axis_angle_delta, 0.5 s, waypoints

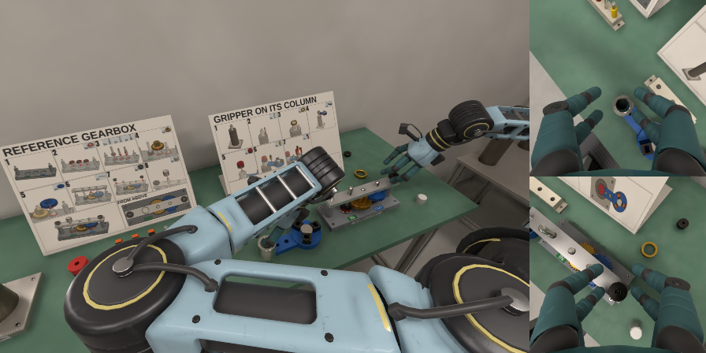R 449 -140 119, 39 32 -86, 63 -77 0, 36, tips 19 -26 131, 19 26 131, -19 27 131, -19 -27 131. L 402 289 126, 32 36 -88, 76 -65 0, 42, tips 19 29 131, 19 -29 131, -19 -29 131, -19 29 131. Base. Camera 71 406 588, 70 -27 -66, -38 -93 -3

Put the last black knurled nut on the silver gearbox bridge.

right position: 8.0 -2.0 1.5; rotation: -0.01 0.03 -1.00 5.5; gripper: 5.0; thumb: 0.0 -0.7 0.0; index: 0.0 0.7 0.0; middle: 0.0 0.6 0.0; ring: 0.0 -0.6 0.0
left position: -0.1 0.0 0.0; gripper: 4.3; thumb: 0.0 0.0 0.0; index: 0.0 0.0 0.0; middle: 0.0 0.0 0.0; ring: 0.0 0.0 0.0
base: 0.0 0.0 0.0
